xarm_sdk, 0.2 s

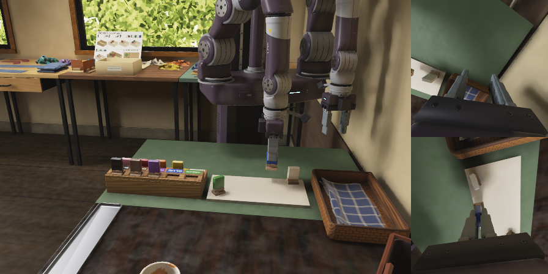R 328 -75 97, 1 1 -100, 93 -37 1, 12. L 276 161 146, 0 0 -100, 5 100 0, 50. Base. Camera 1214 -479 525, -91 20 -36, 21 98 0
right.set_servo_cartesian([327.6, -75.2, 97.4, 179.5, -0.5, 68.5])
right.set_gripper_position(110)
left.set_servo_cartesian([276.1, 161.0, 145.6, 180.0, -0.3, 177.1])
left.set_gripper_position(452)
base.move(0.0, 0.0, 0.0)

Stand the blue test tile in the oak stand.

right.set_servo_cartesian([327.5, -90.8, 133.9, 179.6, -0.2, 68.5])
right.set_gripper_position(78)
left.set_servo_cartesian([276.2, 160.9, 146.1, 179.9, -0.2, 177.2])
base.move(0.2, 0.0, 0.0)
